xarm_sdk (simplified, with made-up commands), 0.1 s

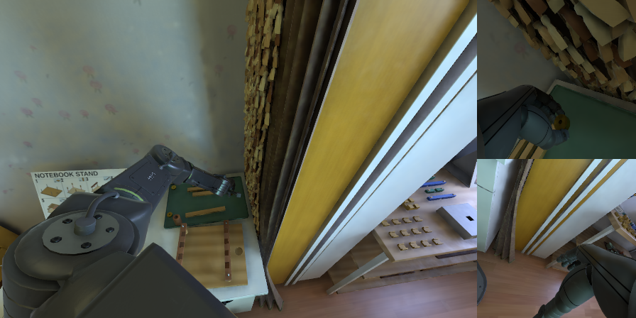R 223 -260 733, -9 -3 -100, 95 29 -10, 81, tips 13 -10 103, 18 89 104, 3 90 105, -11 90 102, -24 88 86. L 537 395 830, 0 1 -100, -94 -35 0, 16, tips 12 -24 104, 21 -54 106, 5 -51 105, -9 -36 47, -18 -35 43. Base. Head 35 45. Camera 119 48 1596, 58 41 -70, 58 -81 0
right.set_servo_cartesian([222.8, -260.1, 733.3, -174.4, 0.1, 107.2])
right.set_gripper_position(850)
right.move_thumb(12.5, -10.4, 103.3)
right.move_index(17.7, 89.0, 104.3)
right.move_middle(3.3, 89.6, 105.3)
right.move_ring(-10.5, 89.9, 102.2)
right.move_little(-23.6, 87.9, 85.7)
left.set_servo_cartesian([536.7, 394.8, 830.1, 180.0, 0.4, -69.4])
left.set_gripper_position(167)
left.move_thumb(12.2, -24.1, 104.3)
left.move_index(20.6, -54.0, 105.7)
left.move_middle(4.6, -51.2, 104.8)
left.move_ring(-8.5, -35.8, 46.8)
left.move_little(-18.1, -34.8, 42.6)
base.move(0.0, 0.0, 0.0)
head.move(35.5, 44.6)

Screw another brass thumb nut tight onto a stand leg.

right.set_servo_cartesian([222.6, -260.2, 733.6, -174.4, 0.1, 107.2])
left.set_servo_cartesian([534.9, 393.6, 849.7, 180.0, 0.1, -68.9])
left.set_gripper_position(9)
left.move_thumb(14.4, -39.1, 100.1)
left.move_index(18.4, -45.1, 103.2)
left.move_middle(4.5, -45.9, 102.7)
left.move_ring(-8.7, -36.0, 46.4)
left.move_little(-17.8, -34.8, 42.6)
base.move(0.0, -0.1, 0.0)
head.move(35.3, 44.6)
